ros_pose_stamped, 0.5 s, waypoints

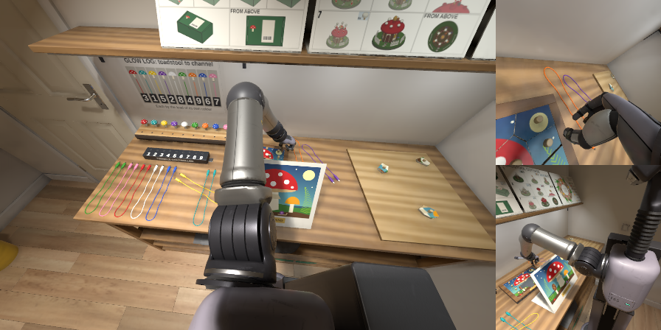R -78 -658 76, 0 0 -100, -96 -30 0, 9, tips 12 24 104, 13 55 105, 6 37 62, -8 34 55. Base. Head -85 52. Camera 61 -79 682, 5 -61 -79, -100 -9 0
pose: {position: {x: -0.0780, y: -0.6584, z: 0.0761}, orientation: {x: 0.805, y: -0.593, z: -0.002, w: 0.001}}
gripper: {position: 0.0092}
thumb: {thumb_x: 0.0124, thumb_y: 0.0239, thumb_z: 0.1041}
index: {index_x: 0.0126, index_y: 0.0545, index_z: 0.1051}
middle: {middle_x: 0.0056, middle_y: 0.0369, middle_z: 0.0623}
ring: {ring_x: -0.0083, ring_y: 0.0337, ring_z: 0.0552}
base: {forward: 0.0000, left: 0.0000, turn_left: 0.000}
head: {pan: -1.483, tilt: 0.909}

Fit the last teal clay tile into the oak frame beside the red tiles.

pose: {position: {x: -0.0802, y: -0.6582, z: 0.0760}, orientation: {x: 0.805, y: -0.593, z: 0.000, w: -0.001}}
gripper: {position: 0.0086}
thumb: {thumb_x: 0.0123, thumb_y: 0.0240, thumb_z: 0.1041}
index: {index_x: 0.0125, index_y: 0.0551, index_z: 0.1050}
middle: {middle_x: 0.0056, middle_y: 0.0370, middle_z: 0.0624}
ring: {ring_x: -0.0080, ring_y: 0.0337, ring_z: 0.0545}
base: {forward: -0.1004, left: 0.0137, turn_left: 0.000}
